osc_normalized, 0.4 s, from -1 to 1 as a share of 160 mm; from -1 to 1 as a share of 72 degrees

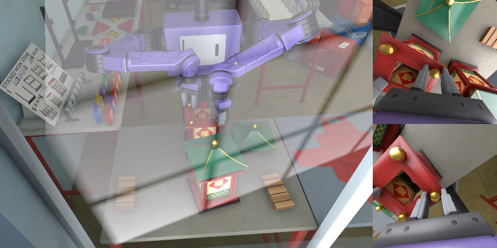R 310 -71 207, 0 0 -100, -44 -90 0, 33. L 418 41 206, 0 1 -100, 93 36 0, 33. Base. Camera 1232 -91 971, -72 0 -69, 4 100 -4

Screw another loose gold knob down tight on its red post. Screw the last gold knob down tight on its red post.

[0.000, -0.003, -0.002, 0.001, 0.000, -0.535, 1.00, 0.000, -0.003, 0.000, -0.004, 0.003, -0.570, 1.00, 0.000, 0.000, 0.000]
